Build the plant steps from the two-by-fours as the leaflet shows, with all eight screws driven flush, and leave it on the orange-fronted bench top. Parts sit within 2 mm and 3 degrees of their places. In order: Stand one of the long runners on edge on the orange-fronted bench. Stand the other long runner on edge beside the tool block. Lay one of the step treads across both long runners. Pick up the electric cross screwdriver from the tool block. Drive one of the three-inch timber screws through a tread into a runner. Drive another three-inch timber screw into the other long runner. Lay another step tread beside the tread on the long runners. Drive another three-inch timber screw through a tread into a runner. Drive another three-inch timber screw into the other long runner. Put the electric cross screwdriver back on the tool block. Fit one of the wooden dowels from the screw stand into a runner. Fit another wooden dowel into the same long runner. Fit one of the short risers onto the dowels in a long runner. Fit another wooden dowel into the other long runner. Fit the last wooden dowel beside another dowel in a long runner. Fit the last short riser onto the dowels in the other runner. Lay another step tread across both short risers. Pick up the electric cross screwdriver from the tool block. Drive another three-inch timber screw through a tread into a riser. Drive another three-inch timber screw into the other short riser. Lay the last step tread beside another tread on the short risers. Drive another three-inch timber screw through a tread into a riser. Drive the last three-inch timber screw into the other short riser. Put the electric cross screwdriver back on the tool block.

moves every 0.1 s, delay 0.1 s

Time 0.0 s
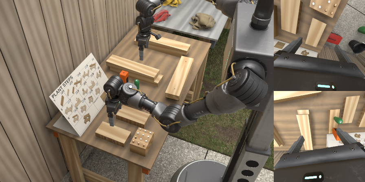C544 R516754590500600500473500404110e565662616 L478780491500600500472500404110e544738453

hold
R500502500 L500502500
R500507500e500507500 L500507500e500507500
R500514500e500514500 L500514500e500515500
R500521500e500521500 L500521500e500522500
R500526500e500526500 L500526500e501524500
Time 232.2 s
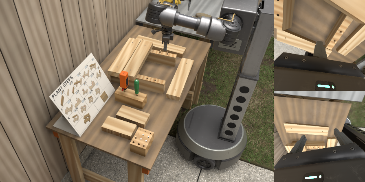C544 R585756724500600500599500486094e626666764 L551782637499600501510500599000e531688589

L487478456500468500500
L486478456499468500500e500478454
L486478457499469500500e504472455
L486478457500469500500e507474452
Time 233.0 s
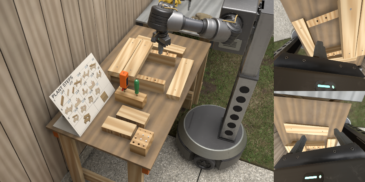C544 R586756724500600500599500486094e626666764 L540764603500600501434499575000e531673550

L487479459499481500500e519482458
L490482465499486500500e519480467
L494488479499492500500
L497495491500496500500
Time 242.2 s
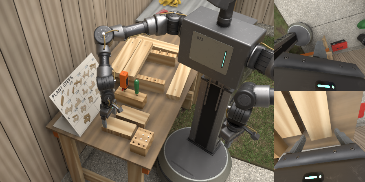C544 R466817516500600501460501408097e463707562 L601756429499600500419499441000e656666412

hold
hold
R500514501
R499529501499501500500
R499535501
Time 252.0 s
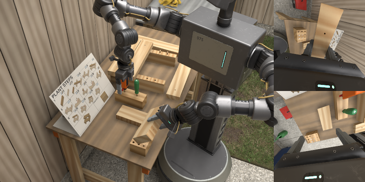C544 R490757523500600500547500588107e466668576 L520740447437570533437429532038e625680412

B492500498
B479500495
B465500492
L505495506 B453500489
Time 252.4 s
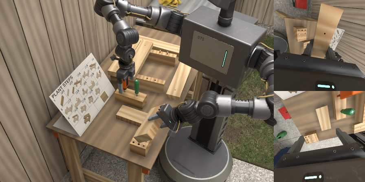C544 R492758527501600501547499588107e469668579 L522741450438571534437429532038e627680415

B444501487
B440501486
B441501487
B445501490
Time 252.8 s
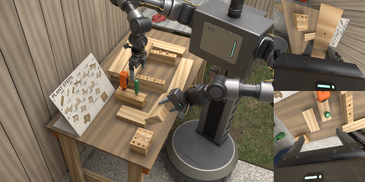C544 R508757551500600500551500586107e484668601 L536740474438570535439429535038e637680431

L499500497 B454500491
B466500494
B481500495
L498501497 B493500496
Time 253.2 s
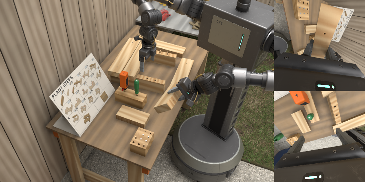C544 R521756567500600499553501585107e499668619 L546739489439570537440429536038e647680446

B500500493
B501500486
B501500477
L501497504 B500500469
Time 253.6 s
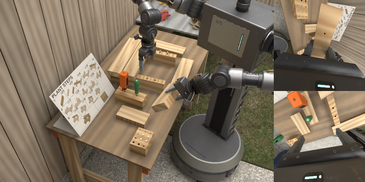C544 R519757570500600500555500583107e501668624 L542740491441570539440429537038e645680447

R501498504 B500500461
B500500454
R499501501 B500500447
L499500500 B500500441
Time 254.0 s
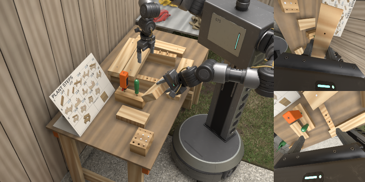C544 R518757586500600500565500576107e505668640 L531740505446570546446429545038e629680448

R501500501 B500500435
B500500430
R501499502 B500500425
B500500422
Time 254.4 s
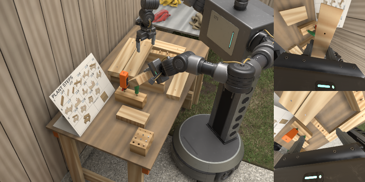C544 R519757612500600500579500562107e517668666 L516740530456570556455429554038e602680454

R500500501 B500500420
L500499500 B500500416
B500500415
B500500415
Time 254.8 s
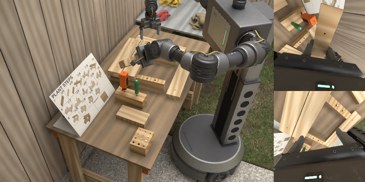C544 R528757642500600500591500541107e538668695 L505740563470570565470429564038e571680469

B500500416
B500500416
B500500417
B500500420
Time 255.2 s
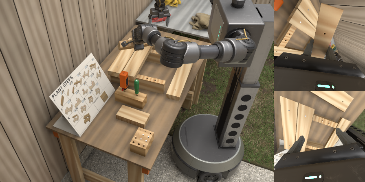C544 R544757670500600500598500517107e567668719 L502740600487570570486429569038e543680492

B500500425
B500500429
B500500433
B500500438
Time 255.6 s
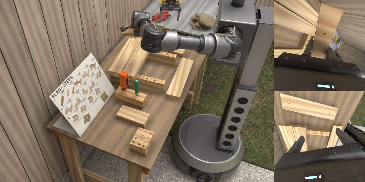C544 R564757691500600500600500495107e598668734 L508740631503571571502429570038e523680518

R500499499 B500500445
L501499498 B500500452
L500499498 B500500459
B500500466
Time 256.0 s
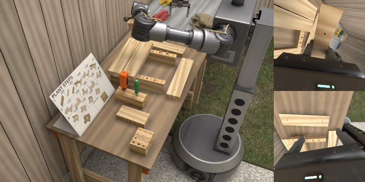C544 R581757703500600500598500480107e622668740 L516740653514571570513429569038e512680540

B500500475
R499500499 L500499498 B500500483
R499500498 B500500491
L499499498
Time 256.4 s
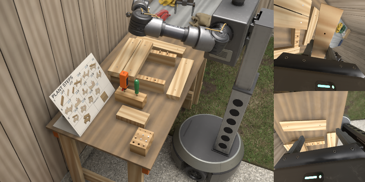C544 R589757707500600500596500473107e635668742 L520740661519571568518429568038e509680551

Le500498499
hold
hold
L501499500
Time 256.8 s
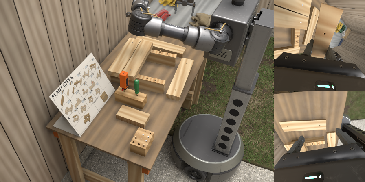C544 R588757707500600500596500473107e635668742 L520740661519570568518429568038e508680552

hold
hold
hold
L511509501496500501500
L522520503491501503500
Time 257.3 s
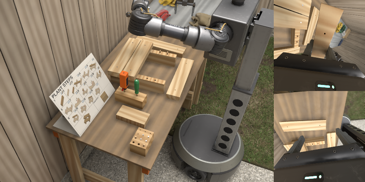C544 R588757707500600500596500473107e635668742 L520740661519570568518429568038e508680552

L533531504485502505500
L537535505480502507500
L539537504476503508500
L538537503474503508500
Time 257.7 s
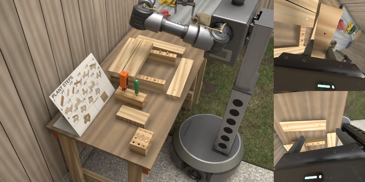C544 R588757707500600500596500473107e635668741 L531751662516582555523443579038e511677565

L536537501473503508500e536489574
L534539501474503508500e542497575
L530541500476503507500
L526543500479503506500
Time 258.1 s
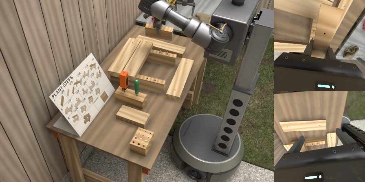C544 R589757707500600500596500473107e635668741 L545766663507597522531477592038e524674593

L519544500485502504500
L513542501492501502500
L507536500
L503529499
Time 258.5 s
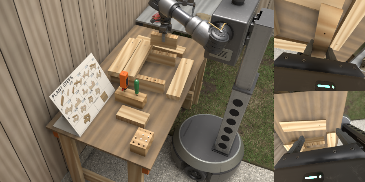C544 R589757707500600500596500473107e635668741 L553783664501600500534499594038e537683611

L501516499
L501506499
hold
hold
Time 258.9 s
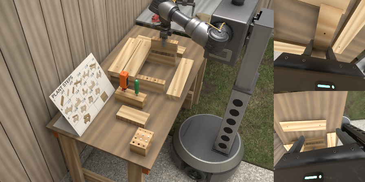C544 R588757707500600500596500473107e635668742 L553791664502600500534499594038e537689613

hold
L499503500500500501500
L499508501
L500511501e502513503
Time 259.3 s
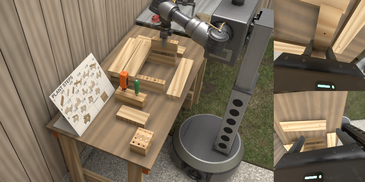C544 R589757707500600500596500473107e635668742 L553791664501600500534500594038e537689613

L500510501e498515500
L499507500
hold
hold
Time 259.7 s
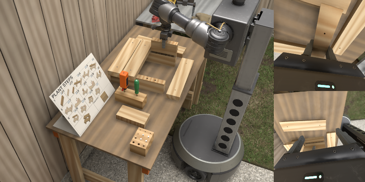C544 R589757707500600500596500473107e635668742 L554794664500600500534500594038e537693613

hold
hold
L499500501
hold
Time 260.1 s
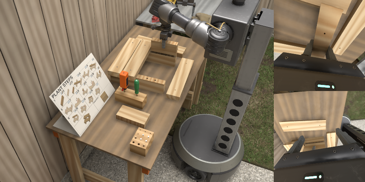C544 R589757707500600500596500473107e635668742 L554794664501600500534500594038e537693613

hold
hold
L500499500
hold
